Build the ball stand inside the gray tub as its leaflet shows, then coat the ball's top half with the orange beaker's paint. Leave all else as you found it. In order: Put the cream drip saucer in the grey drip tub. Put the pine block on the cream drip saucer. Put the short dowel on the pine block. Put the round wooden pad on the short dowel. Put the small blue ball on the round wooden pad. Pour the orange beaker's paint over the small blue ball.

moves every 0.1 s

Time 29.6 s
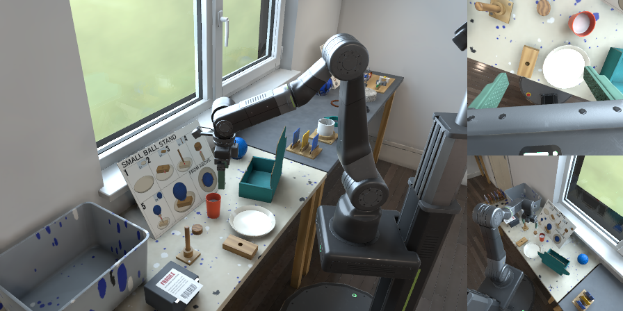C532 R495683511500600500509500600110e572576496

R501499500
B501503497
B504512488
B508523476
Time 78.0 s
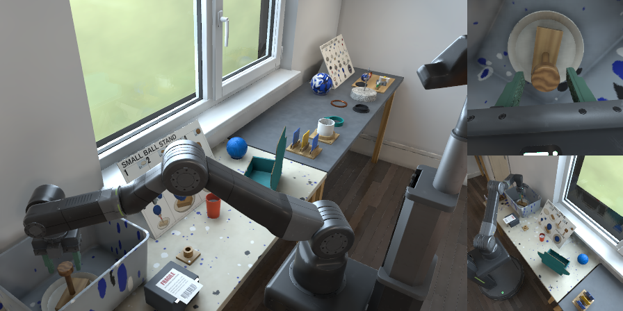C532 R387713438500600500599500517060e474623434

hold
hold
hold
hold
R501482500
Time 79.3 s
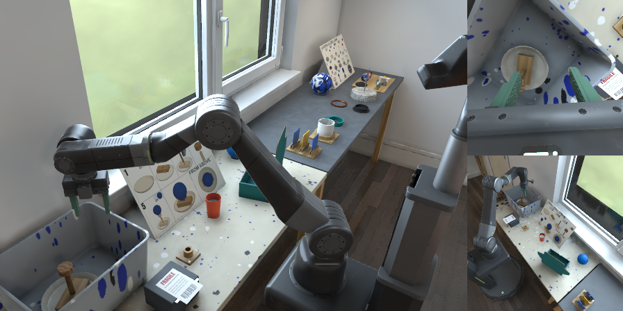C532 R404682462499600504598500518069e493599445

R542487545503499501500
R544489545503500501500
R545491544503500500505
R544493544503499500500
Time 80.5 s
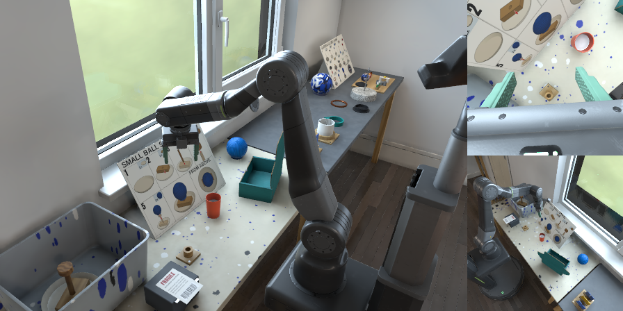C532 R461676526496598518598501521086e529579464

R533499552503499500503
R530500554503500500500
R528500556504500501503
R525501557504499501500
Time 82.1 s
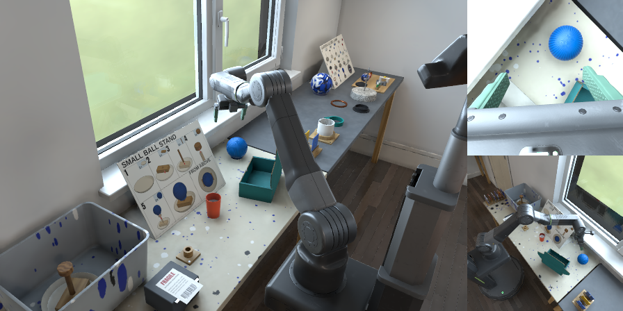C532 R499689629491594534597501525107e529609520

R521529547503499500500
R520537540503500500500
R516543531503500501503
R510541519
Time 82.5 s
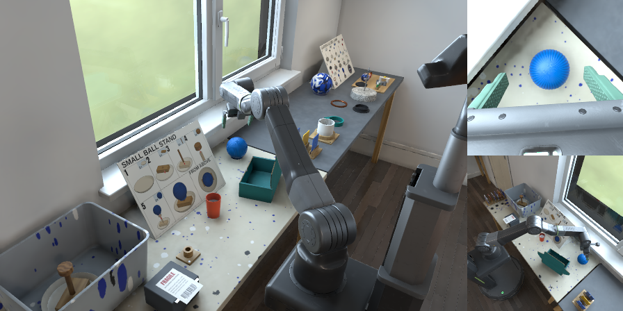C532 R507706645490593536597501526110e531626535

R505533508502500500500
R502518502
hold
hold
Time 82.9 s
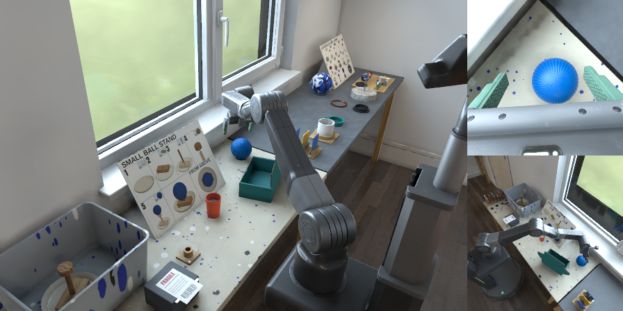C532 R508713647490592538597500526110e530632537

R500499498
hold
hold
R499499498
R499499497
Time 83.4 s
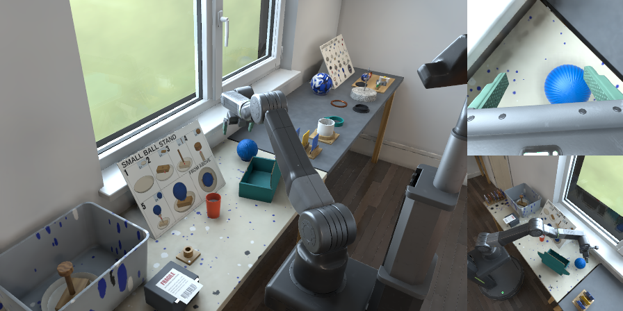C532 R508713647490592538597500526110e530632537

hold
R500498498
hold
hold
R512501495
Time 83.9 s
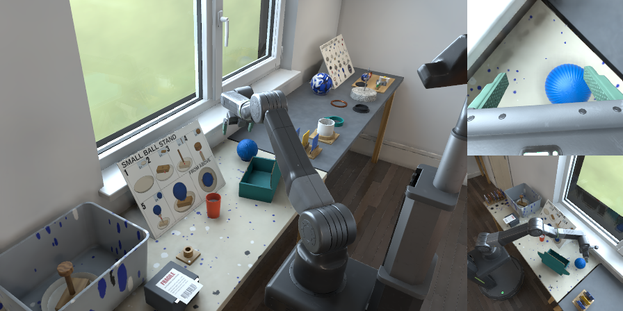C532 R508714646490592538597500526110e530631537

R524505491
R529511490
R525518490
R515524494
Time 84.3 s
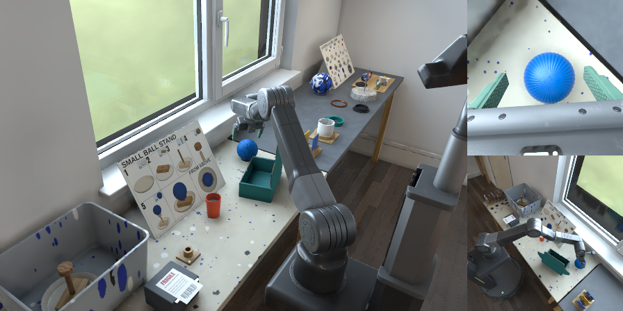C532 R520720643490592538597500526110e536627536

R506528497
R501529498
R500525499
R500523499
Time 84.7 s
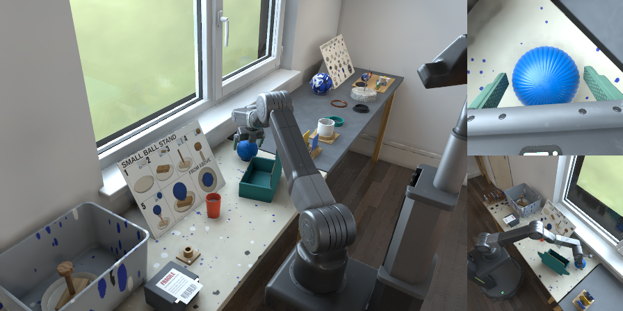C532 R520732642490592538597500526110e535632539

R500520499
R500512498
hold
hold
R500498499500500500496
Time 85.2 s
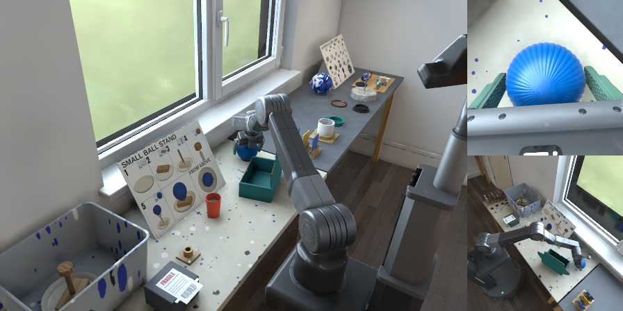C532 R520737642490592538597500526110e535635541

hold
hold
R500499499500500500496
hold
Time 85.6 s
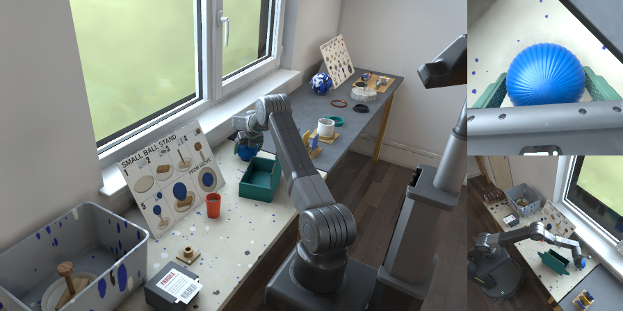C532 R520737642490592537597500526103e535635541

R501499499501500500496
hold
R500499499500500500496
hold
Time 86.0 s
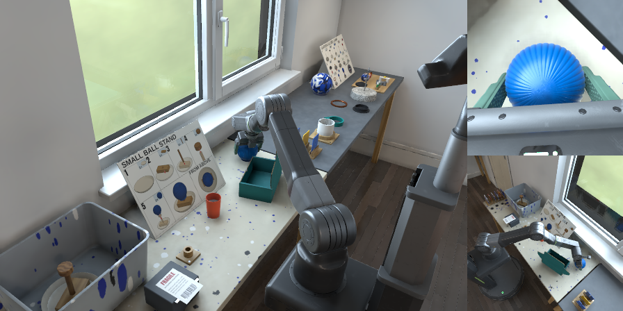C532 R520737642490592538597500526100e535635541

R500499499500500500496
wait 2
R500487498
R500474497
R497459494
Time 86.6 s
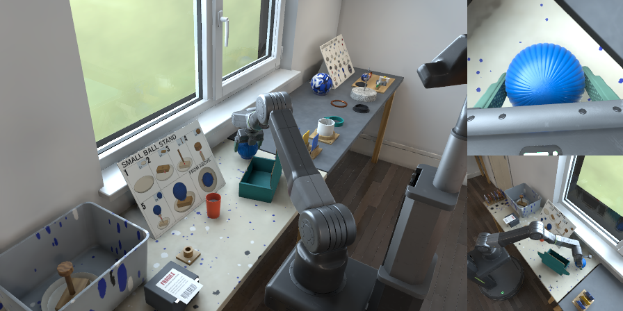C532 R520732642490592538597500526099e535632539

R493451488
R487447479
R482448471
R477454464500501500500
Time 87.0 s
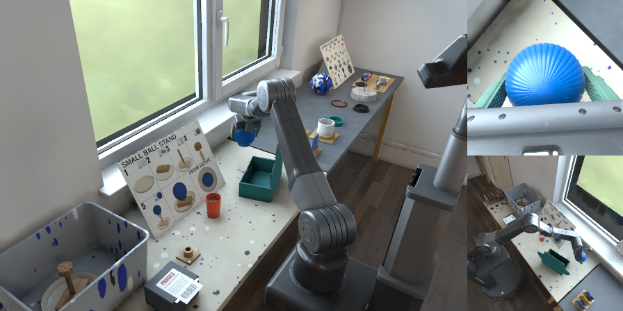C532 R514710634490592538597500526099e534616529

R474461458
R471467455
R470471453
R469475451
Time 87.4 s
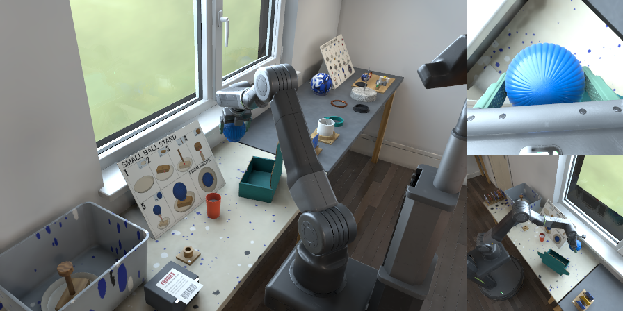C532 R502696615491592538597500525099e531600513

R468478450500501500500
R467481449
R467483448
R467485448
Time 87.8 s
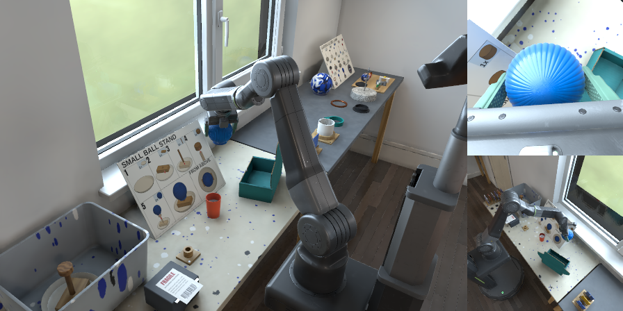C532 R487687593491592539597499524099e528590496

R467487448499501501500
R467489448
R466490447
R466491447500501500500
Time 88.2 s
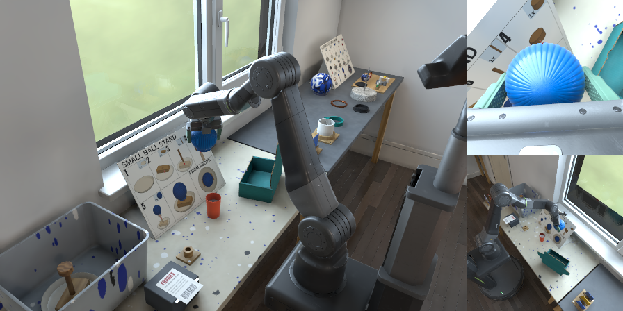C532 R472682570491592538597500523099e526585482

R466492448
R466493448
R467494447
R467494448
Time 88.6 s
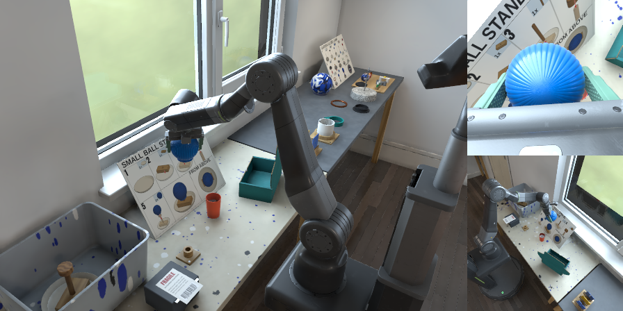C532 R457680547492592539598500522099e524582471

R467496448499501500500
R466497448
R466497448
R467497447500501501500
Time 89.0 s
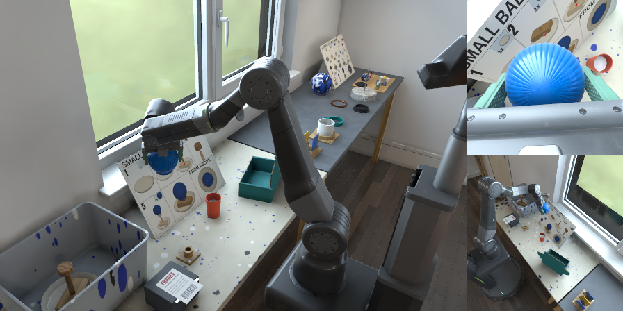C532 R442678524492592538598500521099e519583462

R467497447
R466498448
R466499449
R467499448
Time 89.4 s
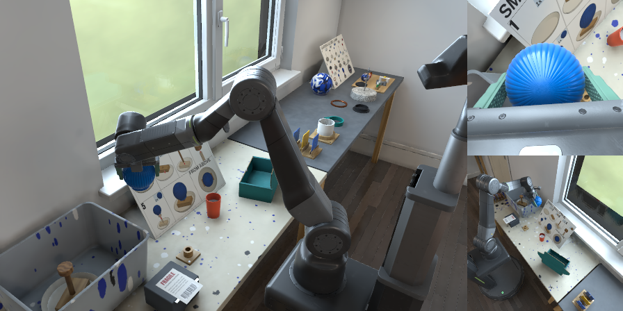C532 R426678500492592539598500520099e511586453

R467499448500501500500
R467499448
R467500448
R467500449
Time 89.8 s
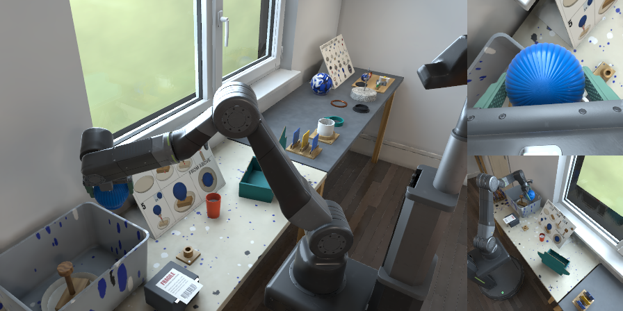C532 R413678480493592539598500518099e501592443

R467502449
R467505449499501501500
R467508449
R469514451
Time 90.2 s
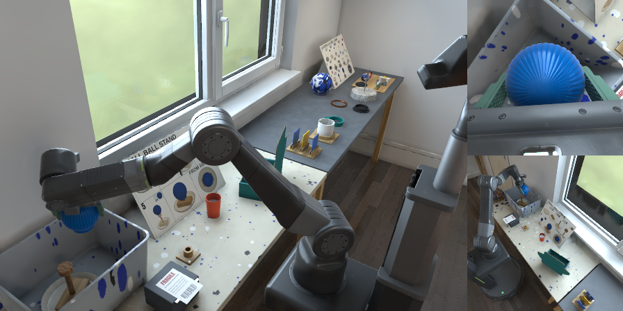C532 R396680454493592539598500517099e489604432

R472521455500500500500
R480526469
R489526483
R497515494
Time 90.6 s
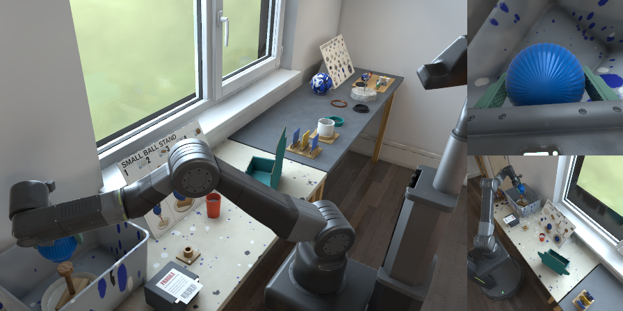C532 R386691439494592539599500517099e480617424

hold
R502499500
R501499500
R501501501
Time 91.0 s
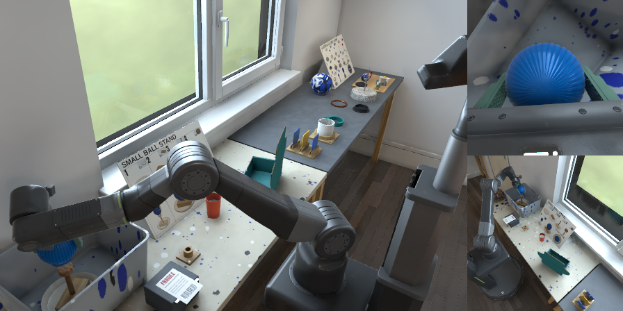C532 R386693439493592539598500517099e480618424

R502512502
R502525503
R502532503
R502534501
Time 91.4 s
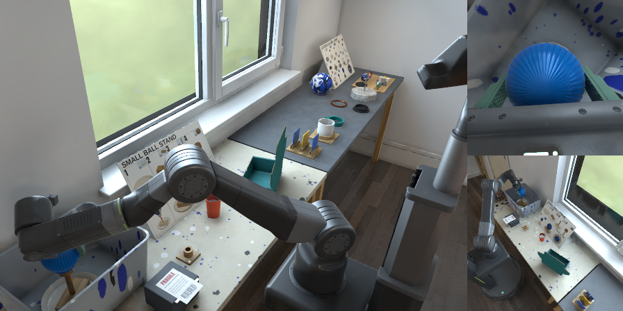C532 R386703440493592539598500517099e478620424

R501534500
R501533500
R501529501
R501524501
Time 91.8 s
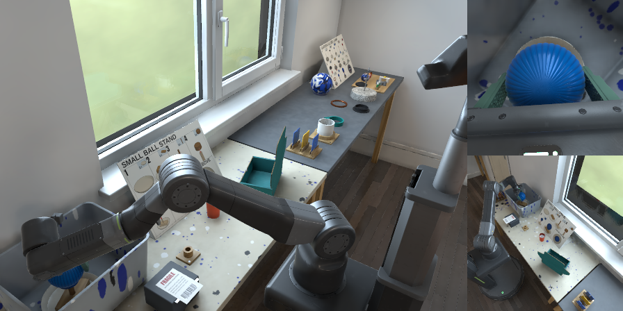C532 R386716440493592539598500517099e474626423

R502518500
R502513500
R501506500
hold
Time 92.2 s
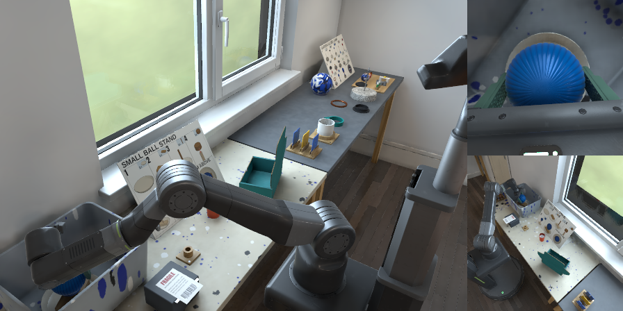C532 R386724440493592539598500517099e473629423

hold
hold
hold
hold
R502498502
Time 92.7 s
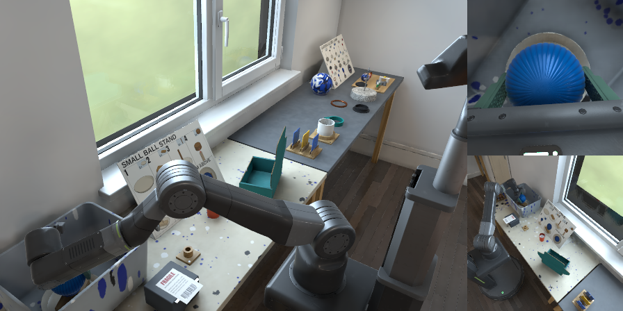C532 R386724440493592539598500517099e473629423

R503498502
hold
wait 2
R501499500500500500511
hold
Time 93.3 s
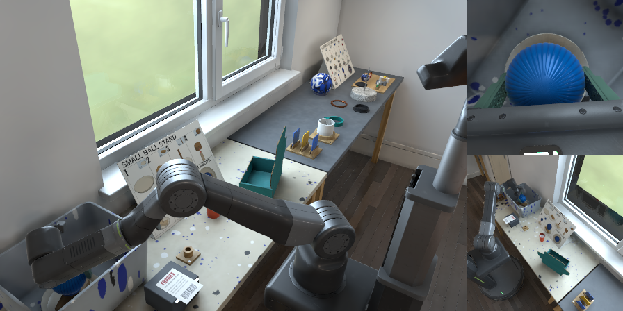C532 R387724440493592539598500517099e473629423

hold
hold
hold
hold
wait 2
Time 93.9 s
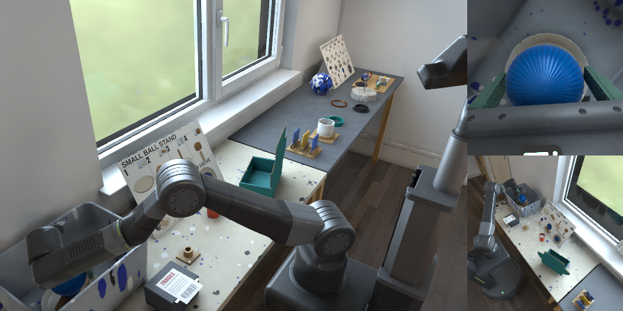C532 R387724440493592539598500517110e473629423

R501486501
R501471501
R502458500
R504452501
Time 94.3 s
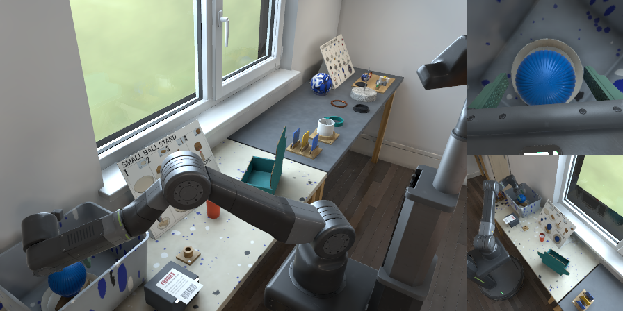C532 R387711440493592539598500517110e476624424

R512451510497501500500
R522455521493502499496
R533466532491502498500
R541478538491503498493
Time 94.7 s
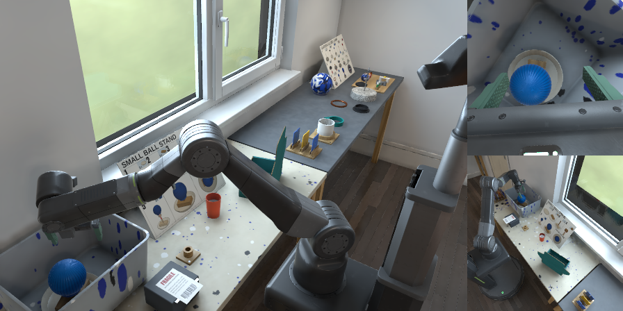C532 R398694451496596529599500515103e485608431

R544487540490503499500
R544492541489503499497
R544495541488503498500
R545497541488503498497
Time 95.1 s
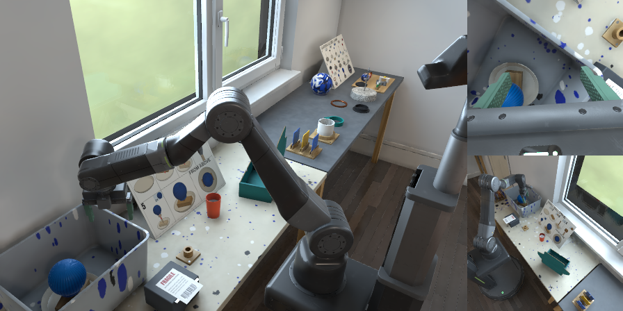C532 R417691469498599512599500510097e499594445

R545498541487503498500
R545499541487504498496
R544500541487504499500
R544501541487504499497
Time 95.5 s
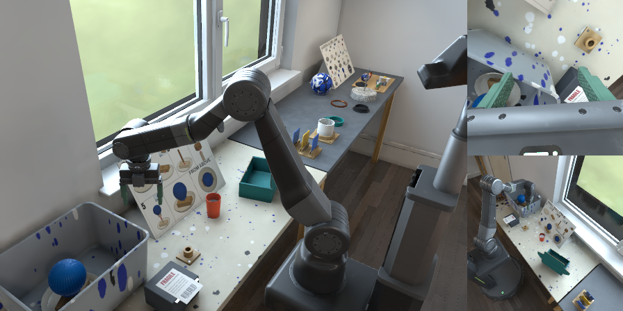C532 R436691487500600492600501505090e509587457

R544501541486503499500
R544503541486503499497
R543504541487504500500
R543505540488503500497
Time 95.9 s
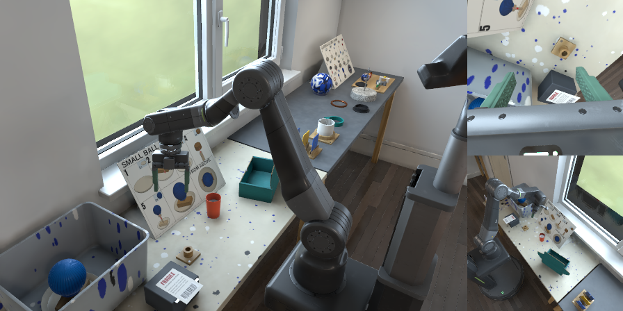C532 R455693505499596471600501499084e516586471

R543508540488503500500
R542511540488503500497
R541515540488503500500
R540519538489503500500
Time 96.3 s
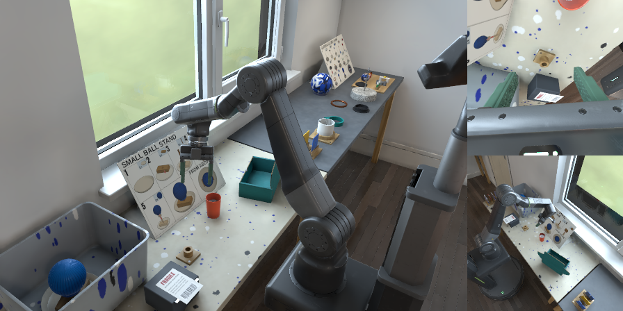C532 R473699523497589454600501494081e519590487

R537528535491502500500
R531535529492502500497
R520536518493502500500
R510531509496501500500
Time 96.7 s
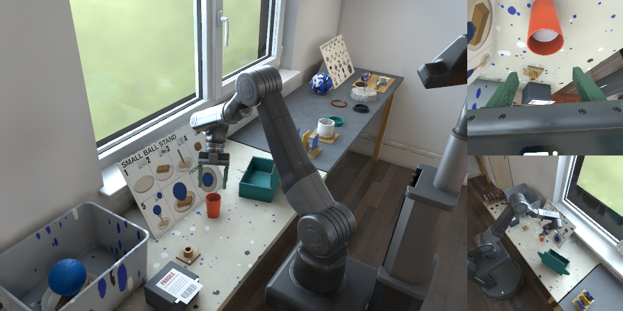C532 R484712534495583444600501492078e519600504

R504518502
R501505499500500500500
hold
hold
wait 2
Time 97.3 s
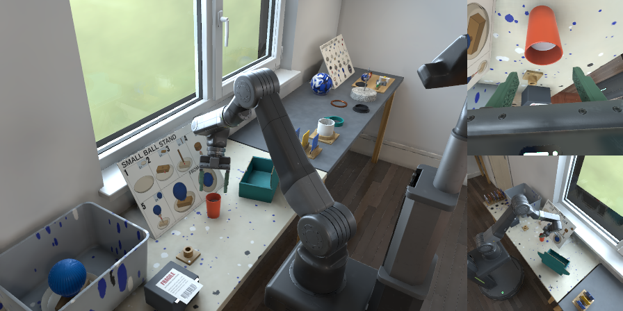C532 R485717535495582443600500491078e518603507

R500499498
R499499498
hold
hold
hold
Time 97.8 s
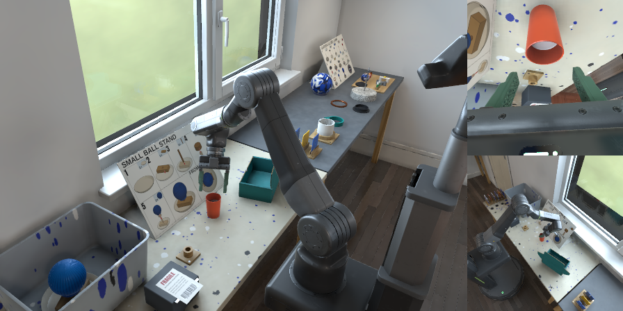C532 R485716535495582443600500491078e517603507

R501512500
R502525501
R502532500
R501533499
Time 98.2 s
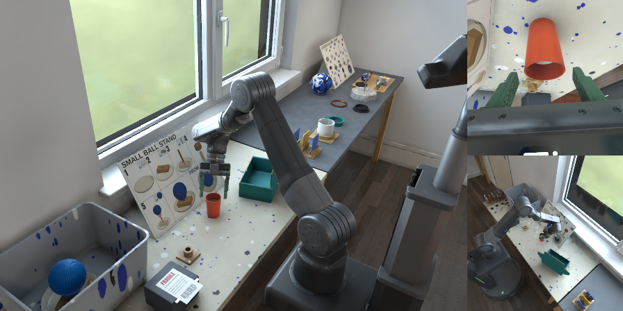C532 R485726535495582443600500491078e515608511

R500532499
R500528499
R500522499
R500517499
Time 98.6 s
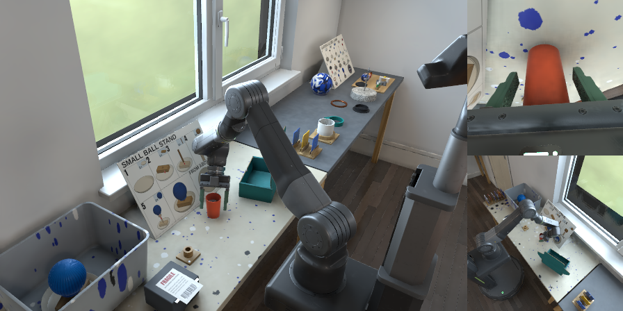C532 R485738535495582443600500491078e511616516

R500509499
hold
hold
R501499500500500500495
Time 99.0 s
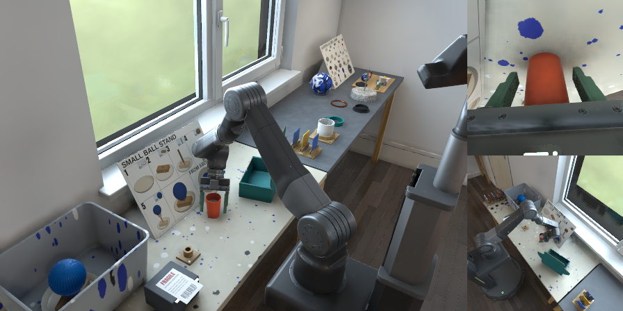C532 R485741535495582443600500491078e510618517

hold
hold
hold
hold
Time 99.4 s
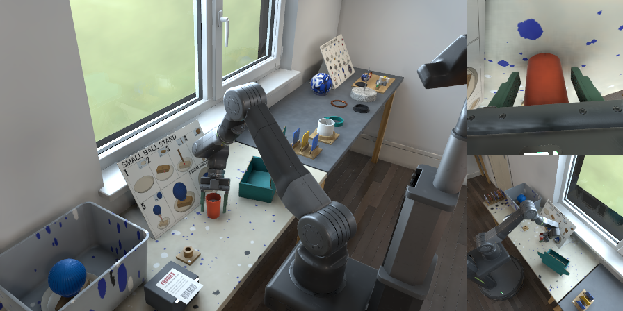C532 R485741535495582443600500491073e510618517

R500499499500500500495
hold
R500500499500500500495
hold
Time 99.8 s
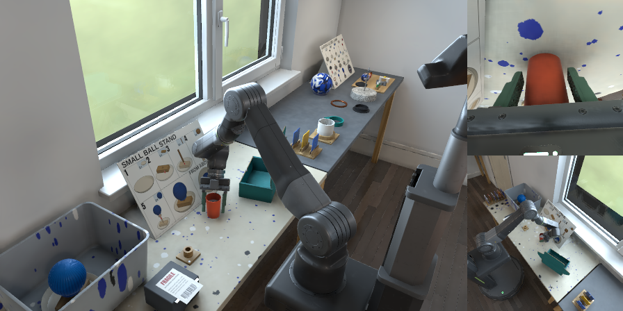C532 R485741535495582443600500491063e510618517

R500499499500500500495
hold
R501499499500500500495
hold
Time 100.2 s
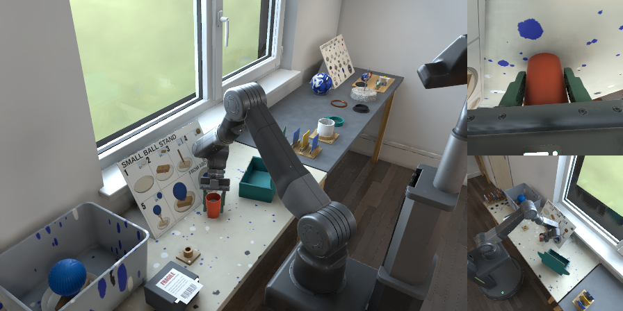C532 R485741535495582442600500491053e510618517

R500499499501500500495
R500499499
R500499499500500500495
hold
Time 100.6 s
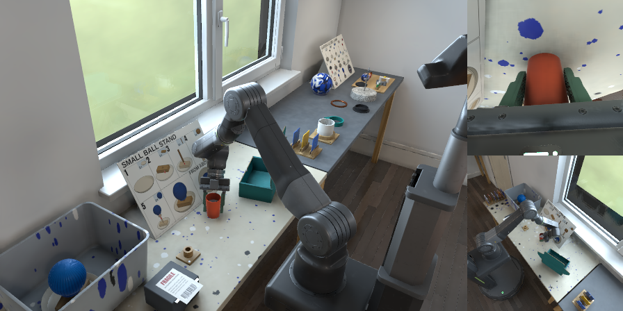C532 R485741535495582443600500491053e510618517

hold
R501489499
R500477499
R499467497
R497461495500499500500
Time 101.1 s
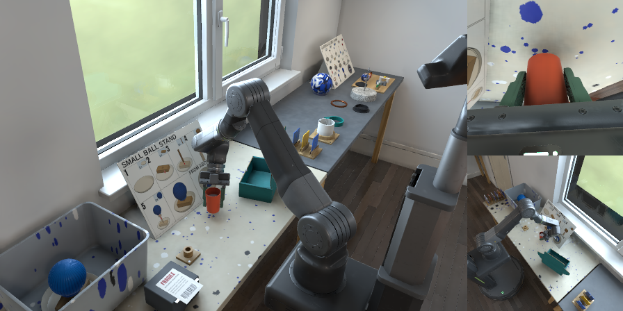C532 R485732535495582443600500491052e513612513

R493458492500498500500
R488457489500498500500
R483458485500498500500
R480461481499498500500
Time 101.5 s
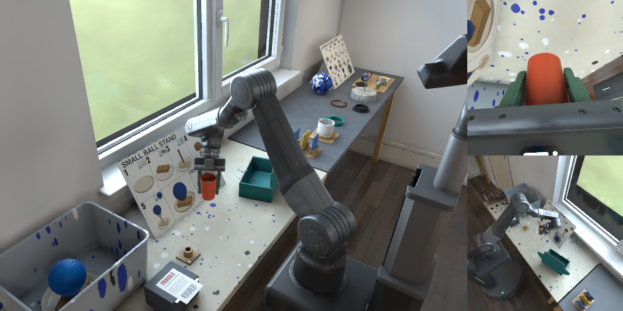C532 R480714530497582443600500494052e515602503

R476465478499498500500
R473469476500498500500
R471473474500498500500
R470476472500498500500
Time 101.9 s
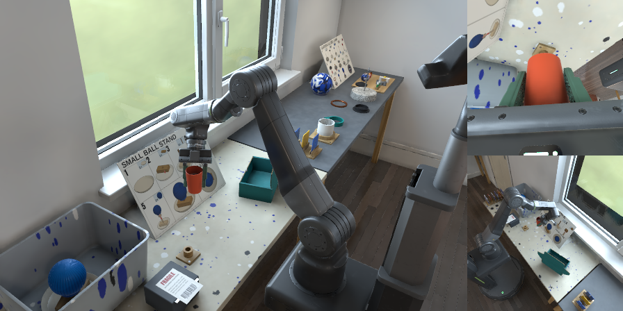C532 R468700520499582443600500497052e514596493

R468479471500498501500
R467482471499497501500
R467485470499497500500
R467487470500498500500
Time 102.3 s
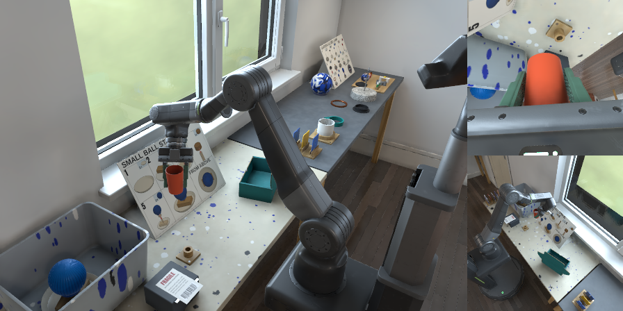C532 R455693509501582443600500501052e509595485

R466489470500498500500
R466490470500498500500
R466492469500498501500
R466493469500497501500
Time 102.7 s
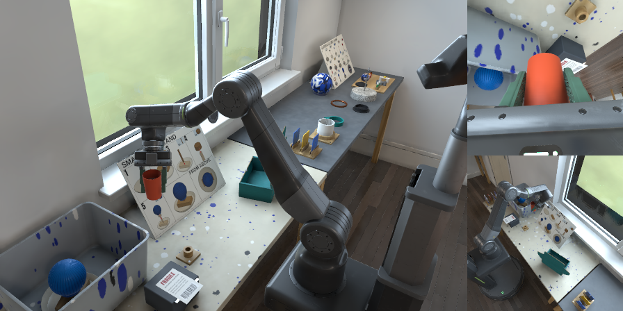C532 R440689496503582443600499505052e503597478

R466494469
R465495469499498500500
R465495470499497501500
R466497470501497501500
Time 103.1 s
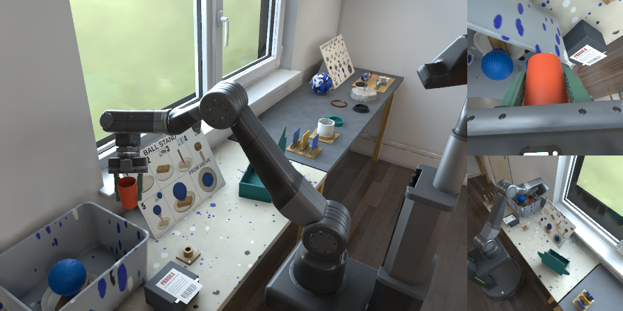C532 R422687480506582443600500510052e494602472

R466498470505498501500
R466500472509498501500
R468501475513498502500
R470502477516499503500
